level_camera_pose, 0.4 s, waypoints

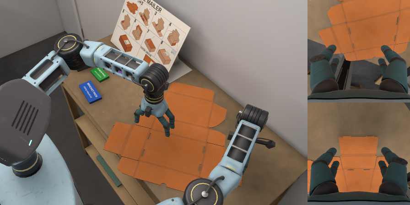R 288 934 526, 0 100 0, -28 0 -96, 102, tips 19 -59 131, 19 59 131, -19 59 131, -19 -59 131. L -1 850 609, 0 100 0, 88 0 -48, 102, tips 19 59 131, 19 -59 131, -19 -59 131, -19 59 131. Base. Camera 1018, 0 77 64, 100 0 0
R572733381500600500472500404102t500500500i500500500m500500500r500500500 L500713402500600500588500452102t500500500i500500500m500500500r500500500 B500500500

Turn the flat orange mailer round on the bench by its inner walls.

R572739381500600500471500404099t500500499i500499500m500499500r500501500 L487723407500600500599500511099t500499499i500501500m500501500r500499500
